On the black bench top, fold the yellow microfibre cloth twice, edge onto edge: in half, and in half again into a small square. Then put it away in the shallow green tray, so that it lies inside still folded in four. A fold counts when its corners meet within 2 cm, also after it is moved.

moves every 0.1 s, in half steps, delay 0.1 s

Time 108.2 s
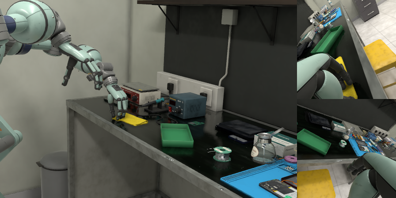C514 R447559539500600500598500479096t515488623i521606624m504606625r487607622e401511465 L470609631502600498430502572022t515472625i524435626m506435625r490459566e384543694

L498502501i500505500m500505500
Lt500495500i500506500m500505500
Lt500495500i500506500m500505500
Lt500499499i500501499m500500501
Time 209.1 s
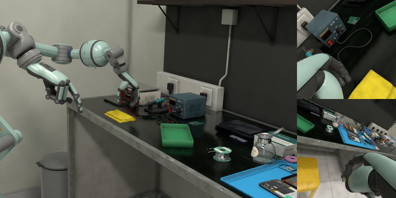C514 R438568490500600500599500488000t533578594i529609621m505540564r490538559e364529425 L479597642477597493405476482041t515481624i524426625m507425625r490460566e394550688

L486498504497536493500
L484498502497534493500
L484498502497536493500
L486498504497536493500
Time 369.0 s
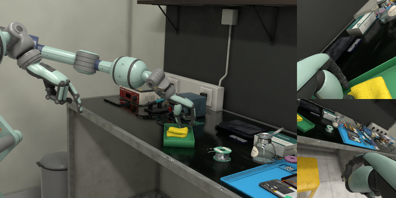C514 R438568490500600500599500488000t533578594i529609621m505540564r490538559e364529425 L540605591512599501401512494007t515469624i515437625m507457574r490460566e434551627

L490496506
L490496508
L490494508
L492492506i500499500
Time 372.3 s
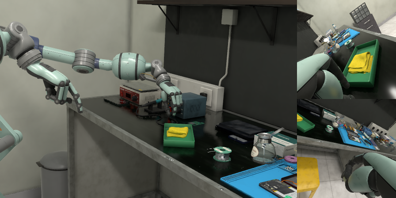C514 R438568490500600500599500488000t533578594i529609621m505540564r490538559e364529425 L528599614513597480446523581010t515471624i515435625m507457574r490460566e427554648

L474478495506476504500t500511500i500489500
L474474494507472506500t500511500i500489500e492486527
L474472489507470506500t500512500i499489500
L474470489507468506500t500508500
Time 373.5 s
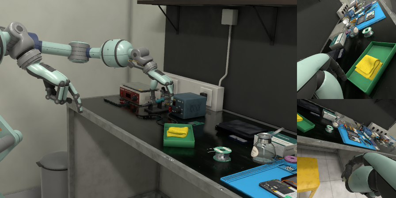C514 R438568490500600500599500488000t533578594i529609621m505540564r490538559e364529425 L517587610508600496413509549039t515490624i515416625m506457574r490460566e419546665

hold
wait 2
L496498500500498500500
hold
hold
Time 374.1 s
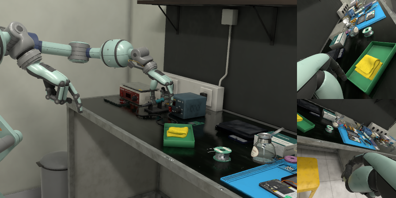C514 R438568490500600500599500488000t533578594i529609621m505540564r490538559e364529425 L517587610508600496413509548039t515490624i515416625m506457574r490460566e419546665

hold
hold
hold
hold
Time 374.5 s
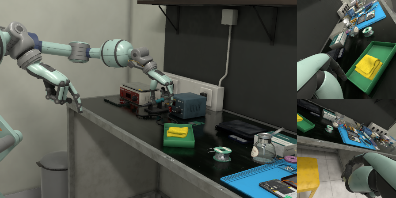C514 R438568490500600500599500488000t533578594i529609621m505540564r490538559e364529425 L517587610508600496413509548039t515490624i515416625m506457574r490460566e419546665

hold
hold
hold
hold
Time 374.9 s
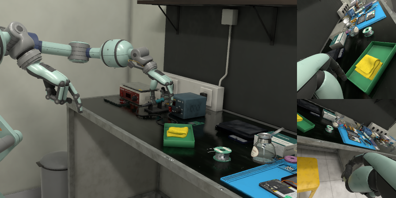C514 R438568490500600500599500488000t533578594i529609621m505540564r490538559e364529425 L517587610508600496413509548039t515490624i515416625m506457574r490460566e419546665

done
